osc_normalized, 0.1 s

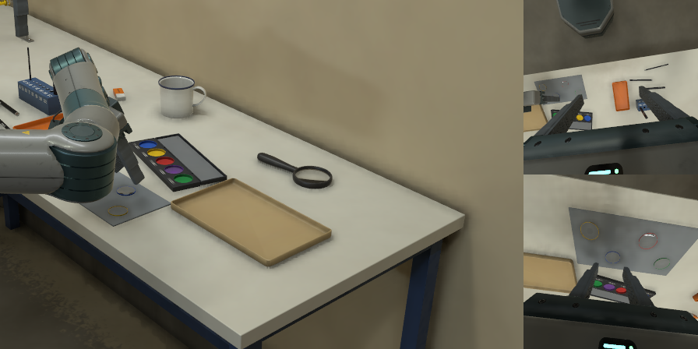R 736 -157 51, 43 0 -90, 0 100 0, 56. L 665 159 290, 0 0 -100, 0 100 0, 128. Camera -170 -1445 838, 63 63 -45, 72 -69 5

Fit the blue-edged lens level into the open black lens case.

[-0.004, -0.001, -0.002, -0.003, -0.005, 0.000, 0.13, 0.000, 0.000, 0.000, 0.000, 0.000, 0.000, -1.00]
